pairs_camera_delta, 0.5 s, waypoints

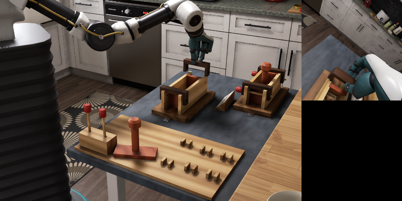R 177 -155 1434, 1 90 44, 52 -38 76, 17, tips 15 28 124, 24 61 125, 6 60 125, -10 42 56, -22 41 51. Base. Camera 638, -1 -90 -43

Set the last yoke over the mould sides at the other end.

position x=+0 y=+3 z=+4 rotation rx=+0.3 ry=-1.6 rz=-1.1 grip=-15 thumb thumb_x=+1 thumb_y=+15 thumb_z=-4 index index_x=-1 index_y=-7 index_z=-2 middle middle_x=+0 middle_y=-9 middle_z=-4 ring ring_x=+0 ring_y=-1 ring_z=+1 little little_x=+1 little_y=+0 little_z=+1 | base forward=+0 left=+0 turn_left=+0.0
